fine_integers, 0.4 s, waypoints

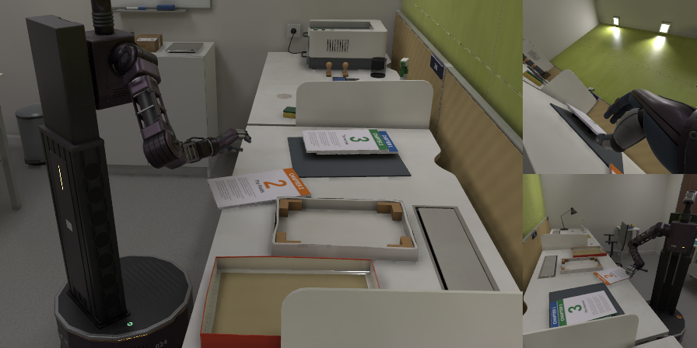R 383 -273 87, 81 -13 -57, 56 -8 82, 26, tips 12 20 104, 18 58 105, 3 59 105, -10 59 102, -23 61 92. Base. Camera -743 -1676 812, 59 69 -42, 76 -65 -1
38265,-27339,8723,17379,14932,7797,2625,1238,1963,10439,1821,5831,10541,298,5865,10502,-1035,5892,10207,-2296,6073,9162,0,0,0

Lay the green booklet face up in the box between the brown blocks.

54171,-27950,9561,19440,11168,5859,2668,1249,1944,10444,1819,5848,10544,303,5808,10515,-1010,5918,10158,-2270,6068,9206,23,7,6
